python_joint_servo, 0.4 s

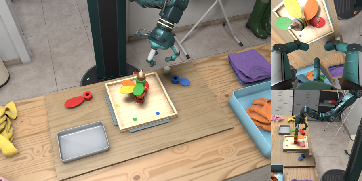R joints -24 38 76 -38 -98 -118, 578 146 239, 0 0 -100, -66 75 0, 48, tips 0 -32 137, 28 16 137, -29 16 136. Torso joints 827. Camera 1278 -95 966, -61 13 -78, 18 98 3
arm.servo_j([-0.415, 0.670, 1.321, -0.669, -1.707, -2.063])
arm.gripper.move(0.048)
arm.move_thumb(0.000, -0.032, 0.137)
arm.move_index(0.028, 0.016, 0.137)
arm.move_middle(-0.029, 0.016, 0.136)
torso.move(0.827)

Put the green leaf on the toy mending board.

arm.servo_j([-0.331, 0.767, 1.205, -0.720, -1.819, -1.893])
arm.move_middle(-0.029, 0.017, 0.136)
